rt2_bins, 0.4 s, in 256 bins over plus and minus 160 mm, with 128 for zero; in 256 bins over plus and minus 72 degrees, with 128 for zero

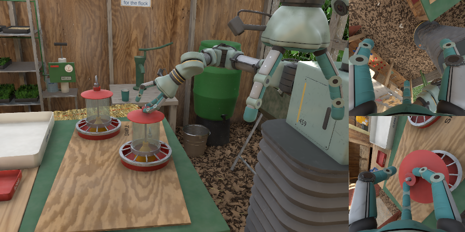R 554 -356 240, 70 -12 -71, -70 12 -71, 38, tips 0 -34 146, 21 11 148, -21 11 148. L 369 261 468, 0 0 -100, 0 -100 0, 142, tips 0 82 147, 71 -41 147, -71 -41 147. Base. Camera 618 672 616, -16 -91 -37, -99 15 5

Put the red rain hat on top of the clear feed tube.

0 127 121 155 126 132 131 175 128 125 128 133 130 129 124 130 129 128 128 128 128 128 128 0 128 128 128 128 128 128 128 128 128 128 128 128
